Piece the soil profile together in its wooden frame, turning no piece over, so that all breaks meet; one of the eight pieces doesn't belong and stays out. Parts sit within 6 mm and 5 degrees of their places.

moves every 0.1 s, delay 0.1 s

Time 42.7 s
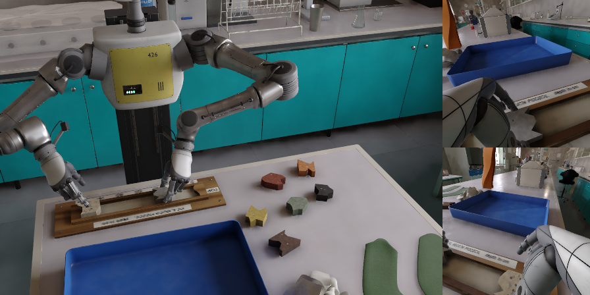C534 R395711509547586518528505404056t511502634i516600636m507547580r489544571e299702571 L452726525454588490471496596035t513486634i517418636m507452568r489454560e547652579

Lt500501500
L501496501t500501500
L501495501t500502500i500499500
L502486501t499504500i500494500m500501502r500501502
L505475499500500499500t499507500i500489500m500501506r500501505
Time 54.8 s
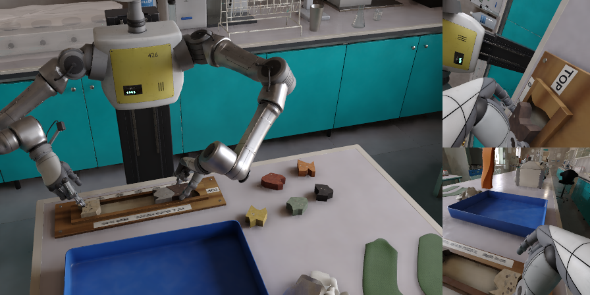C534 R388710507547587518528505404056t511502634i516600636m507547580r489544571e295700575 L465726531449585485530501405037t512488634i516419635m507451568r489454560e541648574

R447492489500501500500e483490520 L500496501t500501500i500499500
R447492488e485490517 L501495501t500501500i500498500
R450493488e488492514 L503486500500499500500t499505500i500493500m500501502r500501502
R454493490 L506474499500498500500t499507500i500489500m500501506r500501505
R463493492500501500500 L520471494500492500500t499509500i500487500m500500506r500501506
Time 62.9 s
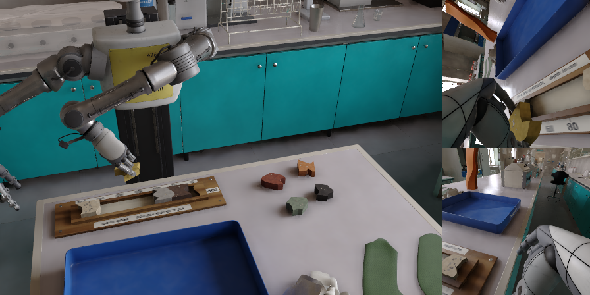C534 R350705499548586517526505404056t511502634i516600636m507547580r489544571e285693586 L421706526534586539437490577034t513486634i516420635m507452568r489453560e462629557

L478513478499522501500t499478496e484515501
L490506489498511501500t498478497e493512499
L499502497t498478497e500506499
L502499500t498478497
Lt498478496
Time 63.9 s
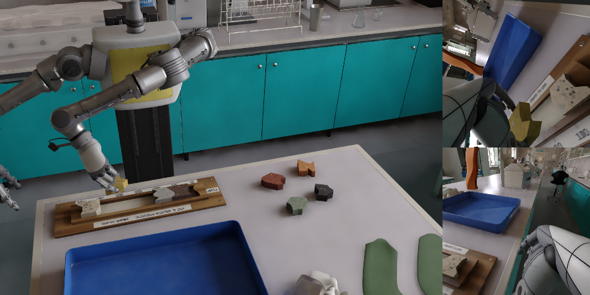C534 R350705499548586517526505404056t511502634i516600636m507547580r489544571e285693586 L416710519542586528459491591034t513486634i516420635m507452568r489453560e461632557

L550492519500502500500t498478497
L554494521501502500500t498478497
L551495519501502500500t498478496
L541498513501504500500t498478496
L524502505501505500500t498477496
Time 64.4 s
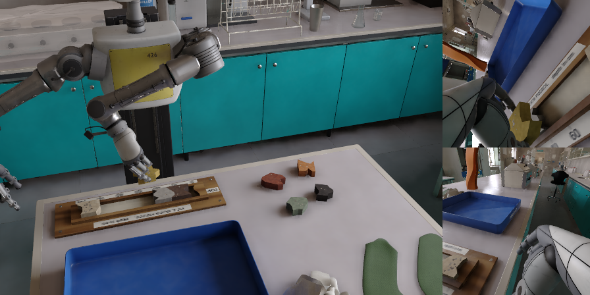C534 R350705499548586517526504404056t511502634i516600636m507547580r489544571e285693587 L443706528542587525464491593034t513486634i516420635m507452568r489453560e491622558

L491506492501505499500t498478496
L463508482501504499500t498478496
L449509478t498478496
L448510479500502501500t498478497
L455511482499502501500t498478497
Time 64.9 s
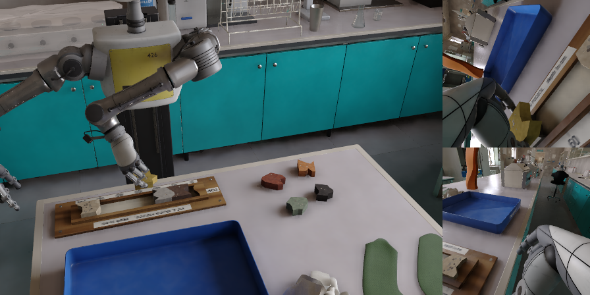C534 R350705498548586517526505404056t511502634i516600636m507547580r489544571e285693587 L431710521545586524470490595034t513486634i516420635m507452568r489453560e475628556

L463513485t498478496
L473514490499501501500t498478496
L483513494t497478496
L492507498t497478496
Lt497478496
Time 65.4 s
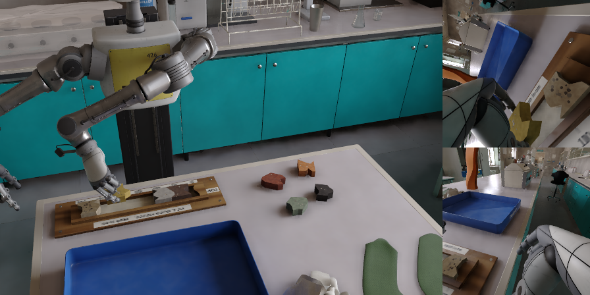C534 R350705499548586517526505404056t511502634i516600636m507547580r489544571e285693586 L415718514545586523472489595034t513486634i516420635m507452568r489453560e461636556

Lt497478496
L501499501t497478496
L501501501t497478496
L501507501t497478496
L501512501t497478496e501518498
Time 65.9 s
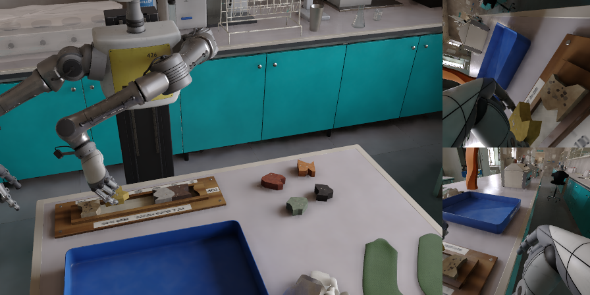C534 R350705499548586517526505404056t511502634i516600636m507547580r489544571e285693586 L415718514544587522472490595034t513486634i516420635m507452568r489453560e461637556

L500511503500499501500t497478496e501521497
L500508504t497478496e500516498
L500505503t497478496
L501504502t497478496
L502502500t497478496
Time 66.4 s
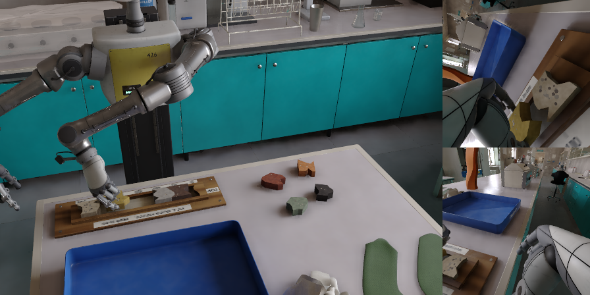C534 R350705499548586517526505404056t511502634i516600636m507547580r489544571e285693587 L415724514544587523471490595034t513486634i516420635m507452568r489453560e462643555

L502500498498500499500t497478496
L501501500493500498500t497478496
L500502503490500497500t497478496e493505501
L500504504493500498500t497477497i503521496
L500506504t497477497e500512500
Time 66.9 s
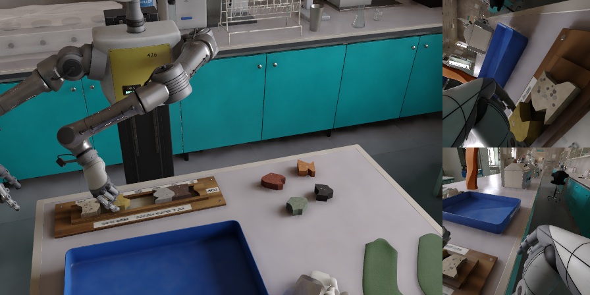C534 R350705499548586517526505404056t511502634i516600636m507547580r489544571e285693586 L415726514546588514471500596034t513486634i516420635m507452568r489453560e461645555

Lt497477496e499511499
Lt497477496
Lt496478496
L500502502t496478496
Lt497484498i501515497
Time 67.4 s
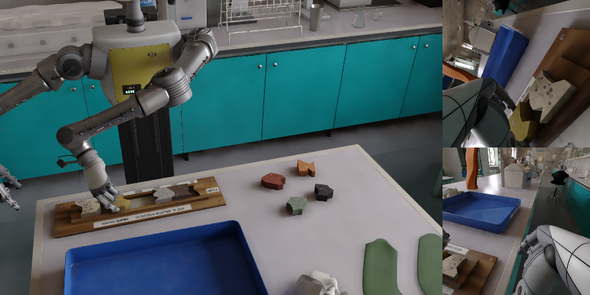C534 R350705499548586517526504404056t511502634i516600636m507547580r489544571e285693587 L415726514547588513471501596034t513486634i517420635m507452568r489453560e461646555

L501501502t499495500i501504500
L501499502t500501500i501500500
L501498502i501499500
L501497502i500499500
L501496502t500501500i500499500
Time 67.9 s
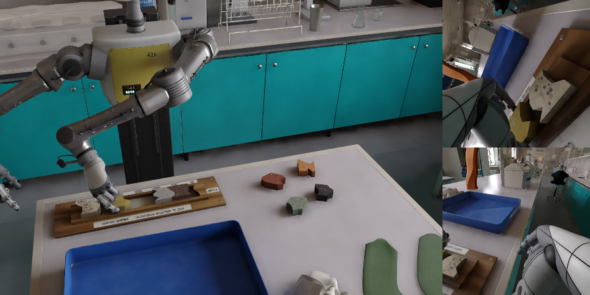C534 R350705499548586517526505404056t511502634i516600636m507547580r489544571e285693586 L415726514546588513471501596037t512488634i517418635m507452568r489453560e461646555

L501492502t500503500i500497500
L503481502t499506500i500490500m500501504r500502503
L511471505500498502500t499508500i500487500m500502507r500501505
L530471512499494505500t498509500i499487500m500502508r500501506
L547476518498490508500t499507500i499491500m500500507r500501506e551476498
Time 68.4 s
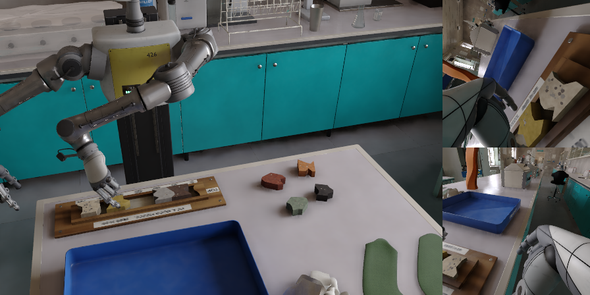C534 R350705499548586517526505404056t511502634i516600636m507547580r489544571e285693587 L417719515545588514470500595046t511493634i517408636m507453571r489455563e465641555

L557483521497488509500m500499505r500501505e557475502
L559487523497487509500t500500499m500499504r500502504
L558490524497487509500t500498500
L558492524497487508500
L558494523496487508500r500500501
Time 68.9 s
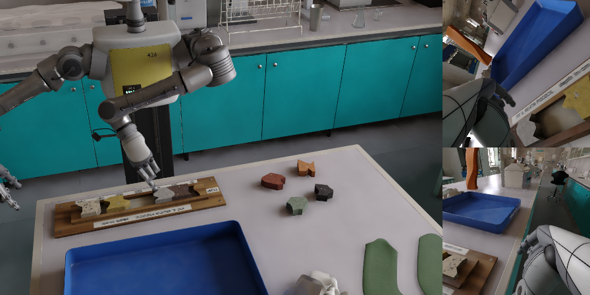C534 R350705499548586517526504404056t511502634i516600636m507547580r489544571e285693587 L447710527525596515449500586056t511499633i516399636m507453580r489457571e504628558

L559495523495487508500
L559496524495488508500
L558497525495488507500
L559498525495487507500
L558499524494487507500
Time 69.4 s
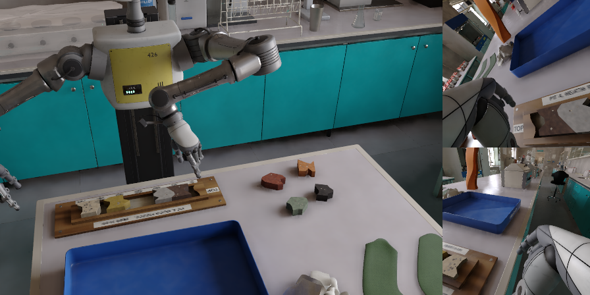C534 R350705499548586517526504404056t511502634i516600636m507547580r489544571e285693587 L478708539507599508431499573056t511498634i516399636m507453580r489457572e538626576

L558499524494487507500
L558499525493487506500
L558500525493487506500
L557500525493488506500e539506566
L556501525492488505500
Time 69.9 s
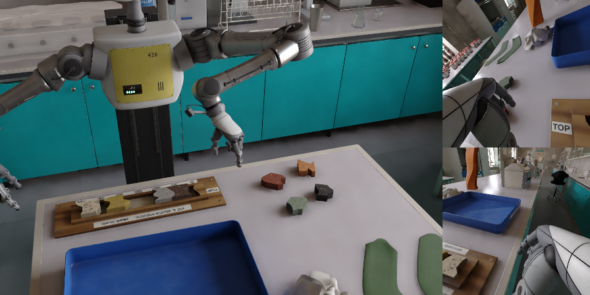C534 R350705499548586517526504404056t511502634i516600636m507547580r489544571e285693587 L508708550493600495416497555056t511498634i516399636m507453580r489457572e565628608

L557502525491487504500
L557503525491487504500
L556503525491488504500
L556504525491488504500
L556505525491487503500
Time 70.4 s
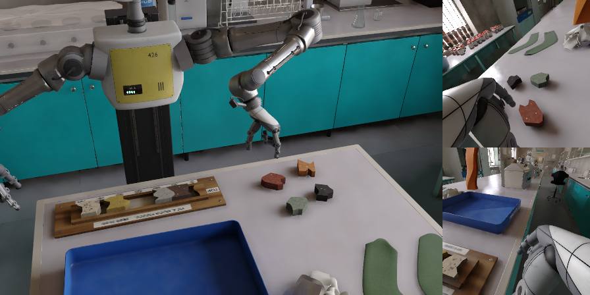C534 R350705499548586517526504404056t511502634i516600636m507547580r489544571e285693587 L536709561487597478407496537056t511498634i516399636m507453580r489457572e574628640

L555507525491487503500
L554508524490488502500
L549510522491489501500
L542512519492490501500
L530514514494493501500
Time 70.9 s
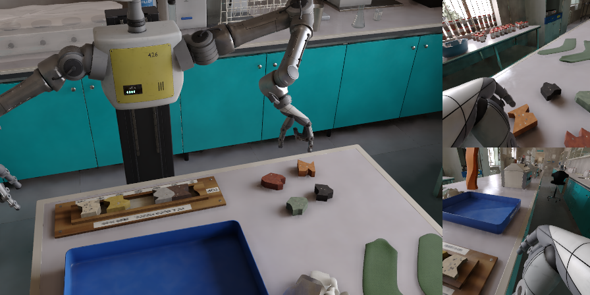C534 R350705499548586517526504404056t511502634i516600636m507547580r489544571e285693586 L565714573489591460401495516056t511498634i516399636m507453580r489457572e572626668

L518513509497495500500
L508507504
L502502502
hold
hold
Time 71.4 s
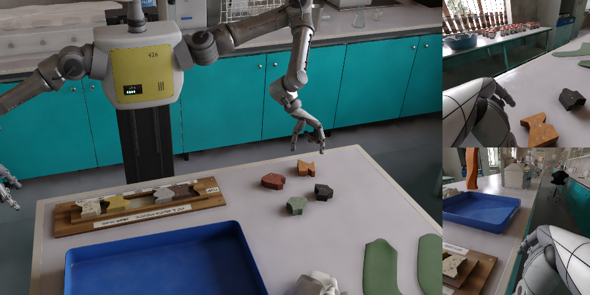C534 R350705499548586517526505404056t511502634i516600636m507547580r489544571e285693586 L575719576492588454400495509056t511498634i516399636m507453580r489457572e571625672

hold
hold
L499499500
L499499499
hold
hold
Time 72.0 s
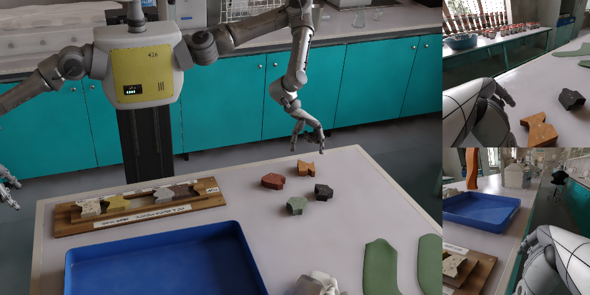C534 R350705499548586517526505404056t511502634i516600636m507547580r489544571e285693586 L574719576492588454400495508056t511498634i516399636m507453580r489457572e571626671

L499500499i500499500
L498505487t500496500i500502500
L497512476t501495500i500504500
L498517476t501495500
L498519482499500500500t501495500i500504500e506509470
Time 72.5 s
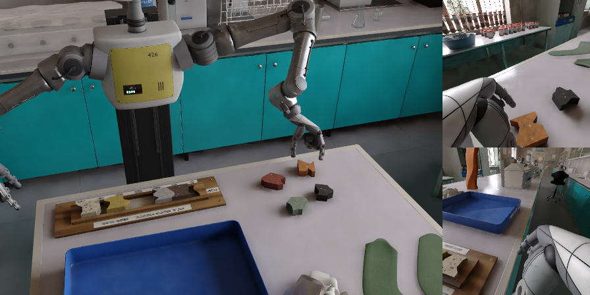C534 R350705499547586517526505404056t511502634i516600636m507547580r489544571e285693586 L573723568492588454400495509050t511494634i516403636m507453580r489457572e574630661

L499517492t501495500i500504500e504506479
L499512499t501495500
L500507503t501496500i500504500
L500502502t501496500i500504500
Lt501496500i500504500
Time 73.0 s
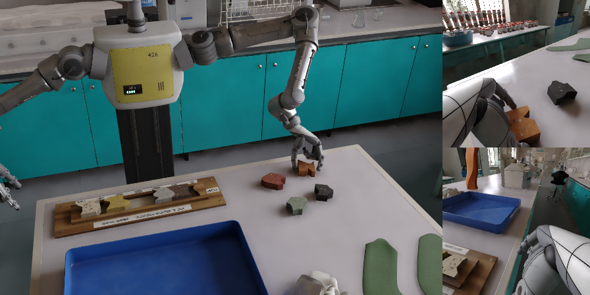C534 R350705499548586517526504404056t511502634i516600636m507547580r489544571e285693586 L573729566492588453400495509040t512487634i516408636m507453580r489457572e575632656

Li500504500
Li500504500
Li500504500
Lt500499500i500505500
Lt500498500i500505500
Lt499502500i500501500
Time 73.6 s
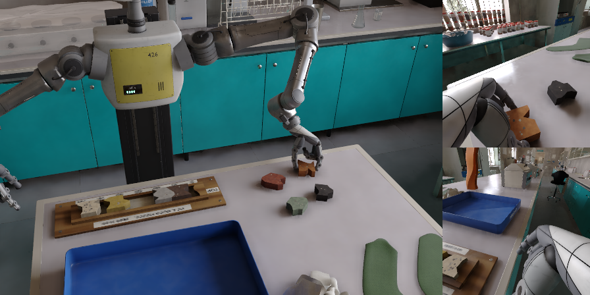C534 R350705499548586517526505404056t511502634i516600636m507547580r489544571e285693586 L573729566492588453400495509035t513486634i516415636m507453580r489457572e575632656

Lt500493500i501508499m500500499r500500499
Lt501484498i502516497m500500496r500500497
Lt501479497i502521496
Lt501480497m500500497r500500497
Lt501478496i502522496m500500497r500500497
Lt501478496m500500497r500500497
L501499501t501478496m500500497r500500497
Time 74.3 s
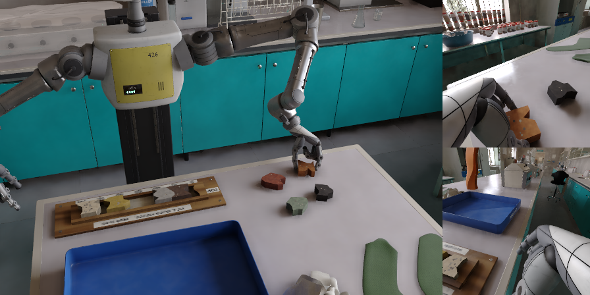C534 R350705499548586517526505404056t511502634i516600636m507547580r489544571e285693586 L573730566492588453400495509032t513483634i516417635m507453575r489457567e575632656

Lt501478496m500500497r500499497
Lt501478496m500500497r500499497
Lt501479496m500500497r500499497
Lt501479496m500500497
L498491501t501479496m500499497r500499498
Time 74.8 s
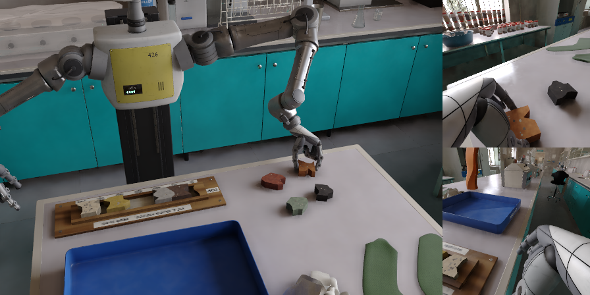C534 R350705499548586517526505404056t511502634i516600636m507547580r489544571e285693586 L573730566492588453400495509032t513483634i516417635m507453570r489455562e575632656

L496476500500501500500t501479496
L484467496500504501500t501478496r500499499
L465469489500509501500t501478496r499499499
L451475483500512501500t501479496
L445482480500514501500t501479496
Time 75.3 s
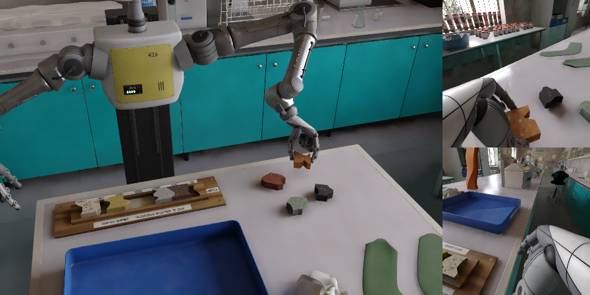C534 R350705499548586517526504404056t511502634i516600636m507547580r489544571e285693586 L563717562487588454402495517032t513483634i516417635m507452568r489454560e574628657

L444487481500514502500t501479496
L443490481500515502500t501479496e500501465
L442492481500515502500t501479496
L442493481500515502500t501478496
L443494481501514502500t501478496
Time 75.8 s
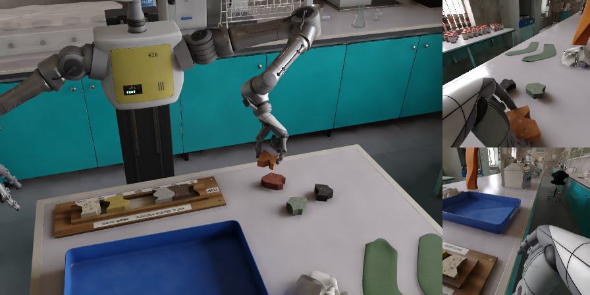C534 R350705499547586517526505404056t511502634i516600636m507547580r489544571e285693586 L531711552474588460410492543032t513483634i516417635m507452568r488454560e574630639

L443495481501514501500t501479496
L442496480500515501500t501479496e489503448
L442497480500515502500t501479496e485502448
L442497481500515502500t501479496e481504449
L443498481500514502500t501479496e478506450
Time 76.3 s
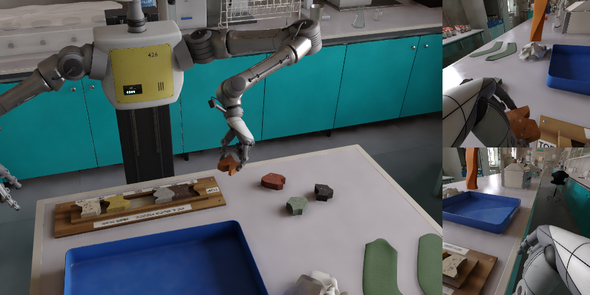C534 R350705499547586517526505404056t511502634i516600636m507547580r489544571e285693587 L499709541462588470425490565032t513483634i516417635m507452568r488454560e567632611

L443499480501514502500t501479496
L443500480501515501500t501478496
L442501481500515501500t501478496
L443501481500514502500t501479496e468507458
L443503481500514502500t501479496e465506460
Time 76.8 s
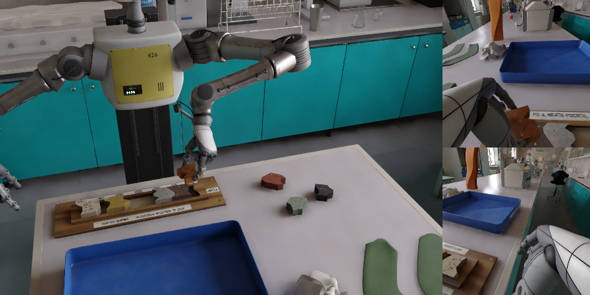C534 R350705499547586517526505404056t511502634i516600636m507547580r489544571e285693587 L467710531455588483445487583032t513483634i516417635m507452568r488454560e551635585

L443504480500514501500t501479496
L447507481501514501500t501479496
L452509483501513501500t501479496
L462511487500510502500t501479496
L474512491499506502500t501479496
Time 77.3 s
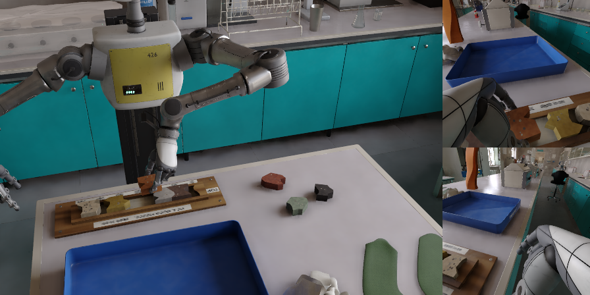C534 R350705499548586517526505404056t511502634i516600636m507547580r489544571e285693587 L437714521451587498468484593032t513483634i517417635m507452568r488454560e532641568

L487510495499503501500t501479496
Lt501479496
L501500501t501479496
Lt501479496
Lt501479496
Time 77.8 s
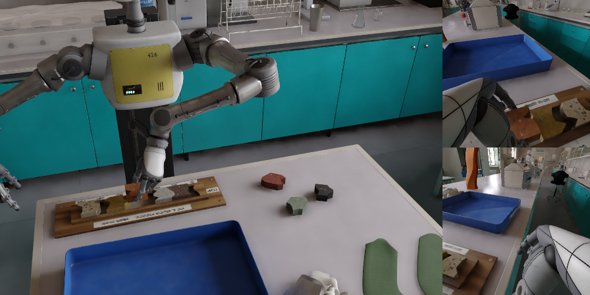C534 R350705499548586517526505404056t511502634i516600636m507547580r489544571e285693587 L432718519450587500472485595032t513483634i517417635m507452568r488454560e529643566

Lt501479496
Lt501479496
L502499501t501479496
Lt501479496
Lt501479496
Lt501479496
Lt501479496
L500500501t501479496
L500505501t501479496
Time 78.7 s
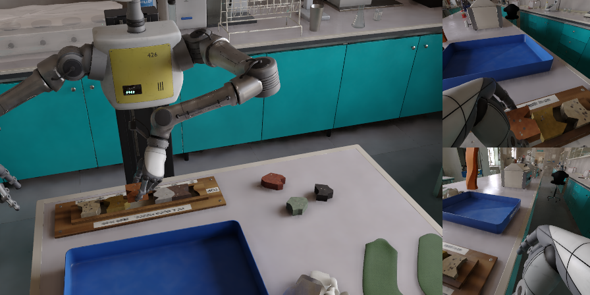C534 R350705499548586517526505404056t511502634i516600636m507547580r489544571e285693587 L432718519450587499472485595032t513483634i517417635m507452568r488454560e530644566

L500511501t501479496
L500511502t501479496
L500508504t501479496
L500506504t501479496
L500504502t501479496
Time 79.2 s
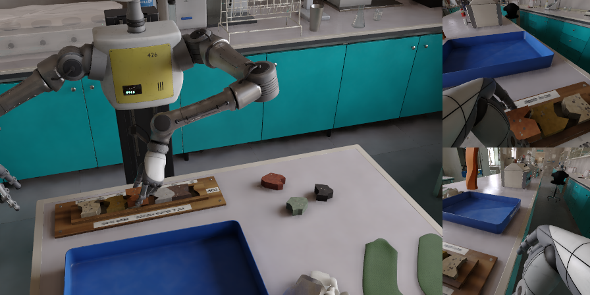C534 R350705499548586517526505404056t511502634i516600636m507547580r489544571e285693587 L431723520450587499472485595032t513483634i517417635m507452568r488454560e529648566

L501502499t501479496
L502501498499500500500t501479496
L501502500495500498500t501479496
L499502503491500497500t501478496
L495503503492500498500t502477496
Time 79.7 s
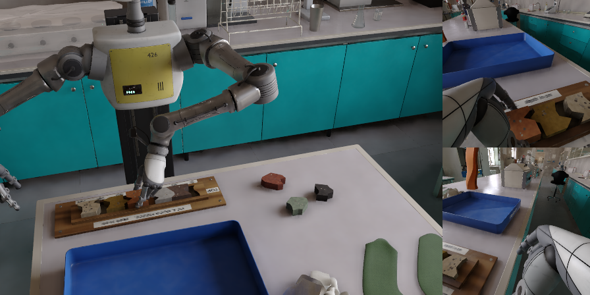C534 R350705499548586517526505404056t511502634i516600636m507547580r489544571e285693587 L432725519452587495472490595033t513484634i517418635m507452568r488454560e529649565

L491503501t502477496
L489501499t502477496
L488500499t502477496
L488500498t502477496e486499492
L488500498t502477496
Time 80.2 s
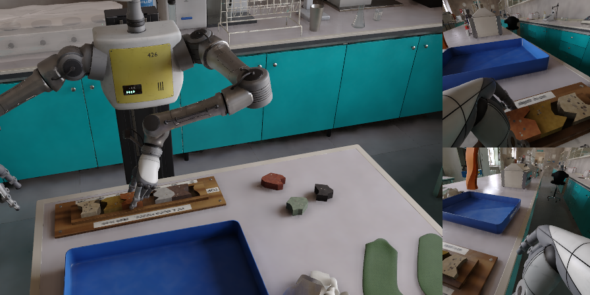C534 R350705499548586517526505404056t511502634i516600636m507547580r489544571e285693587 L426726518453588490472495596033t513484634i517418635m507452568r488454560e524651563

L489501498t502477496
L490503498t502477496
L493503499t502477496
Lt502477496
Lt502477496
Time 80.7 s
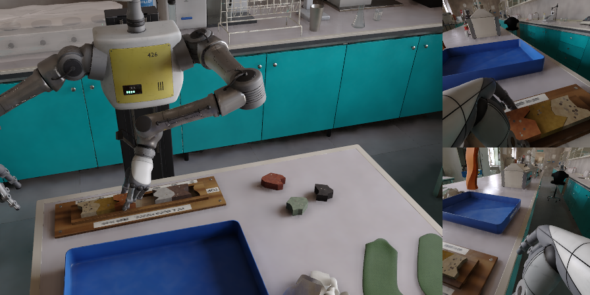C534 R350705499548586517526504404056t511502634i516600636m507547580r489544571e285693586 L422726517453588490471496596033t513484634i517418635m507452568r488454560e518651560

Lt502478497
Lt501483498i501516497
L499501501t500494499i500505499
L499500501t500500499i500499500
L500498502t500501500
L500496502i501499500
L500495501i500499500
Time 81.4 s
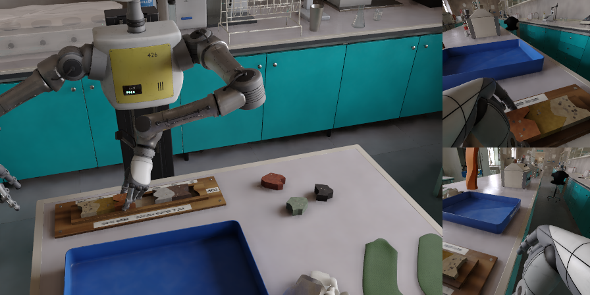C534 R350705499548586517526505404056t511502634i516600636m507547580r489544571e285693587 L421726517453588490472495596036t513486633i516416635m507452568r488454560e518650560

L501493501t499502500i500498500
L505482502500501499500t499505500i500492500m500501504r500501503
L511472504501502498500t499508500i500490500m500501506r500501506
L529471509501504494500t498510500i500489500m500500506r500501507
L547477513502507489500t499509500i500491500m500500507r501501506
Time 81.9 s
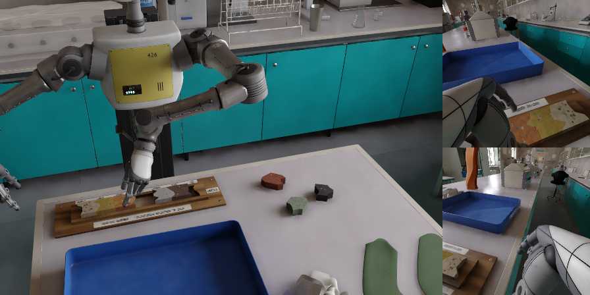C534 R350705499548586517526505404056t511502634i516600636m507547580r489544571e285693587 L425717518455589492474495596046t512492634i516407635m507453572r488455564e524641563

L556484516503510487500t499505500m500500506r501501505
L558489517503510486500t500501500m500501505r501501504
L559492517502510485500
L559494517502510485500
L559496517501510485500e530479534
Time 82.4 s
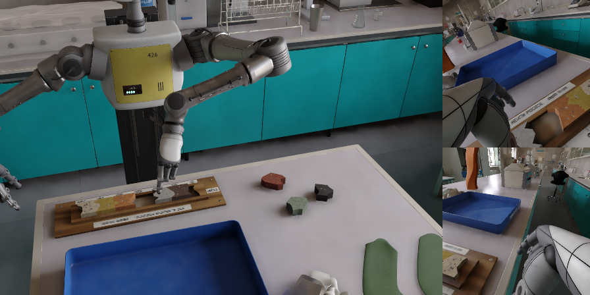C534 R350705499548586517526504404056t511502634i516600636m507547580r489544571e285693587 L456710526478598500489497599055t511498634i516400635m507453580r490456571e543627579

L559497517501510485500e528482535
L559498517500510485500e526485536
L559499517500509486500e524488537
L559501518499509486500e524491539
L558502518498509485500
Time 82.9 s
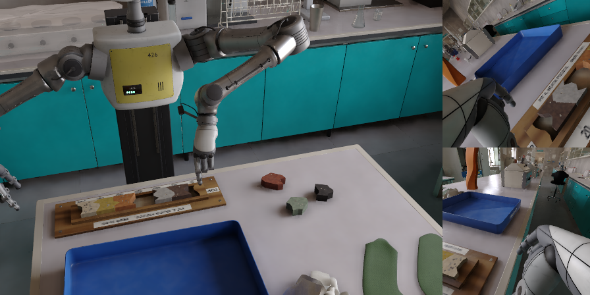C534 R350705499548586517526504404056t511502634i516600636m507547580r489544571e285693587 L489710534504600501507499600055t511498634i516400635m507453580r490456571e558619600

L559503518498509485500
L558504518498509486500
L558505518497509486500
L557507518497509486500e514502542
L553509517496508487500e511503538
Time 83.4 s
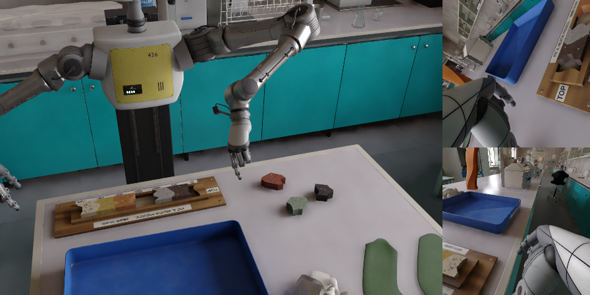C534 R350705499548586517526504404056t511502634i516600636m507547580r489544571e285694587 L521712543530595492524500597055t511498634i516400635m507453580r490456571e568619625

L546511515496507489500
L534514511497505492500
L522514507498503495500
L510508504
L502502502500500499500
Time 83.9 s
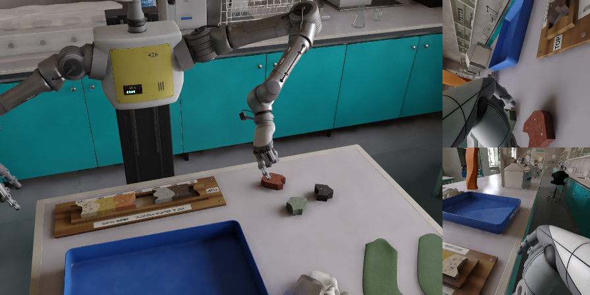C534 R350705499548586517526504404056t511502634i516600636m507547580r489544571e285693586 L541718548543589484534501594055t511498634i516400635m507453580r490456571e572622636

hold
hold
L500499501
hold
L500503501t501497500i500504500
L500509501t501495500i500505500
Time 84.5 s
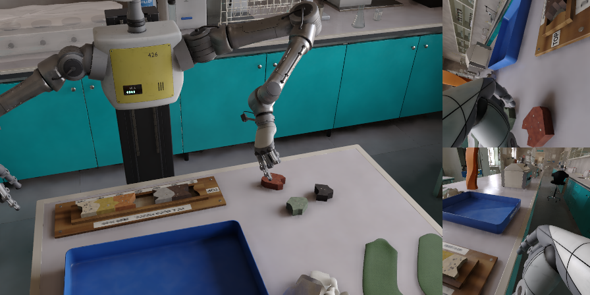C534 R350705499548586517526505404056t511502634i516600636m507547580r489544571e285693586 L541719548543589484534501594055t511498634i516400635m507453580r490456571e572623635

L500515501500501500500i500505500
L500518501t501495500i500505500
L500518501t501496500i500505500
L499516502t501496500i500505500
L499511501t501496500i500505500
